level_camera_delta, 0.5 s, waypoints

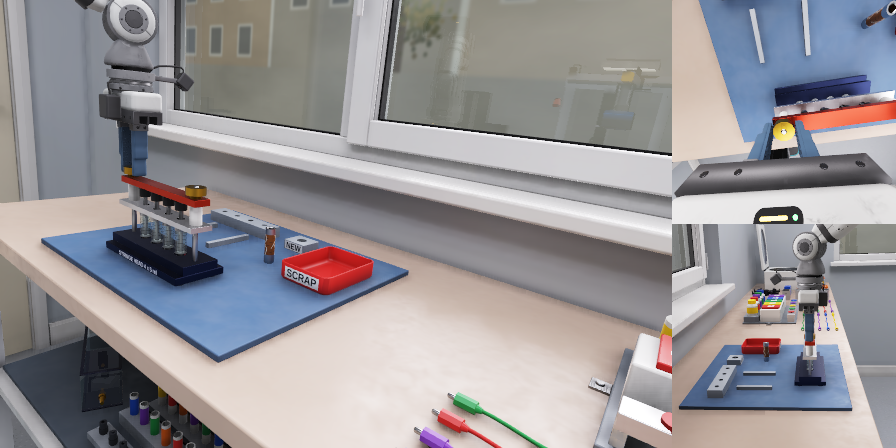R -325 131 733, 1 100 0, 74 0 -67, 31. Base. Camera 284, 3 26 97, 99 -10 0

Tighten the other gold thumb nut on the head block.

R500498500500467500505 B500500500
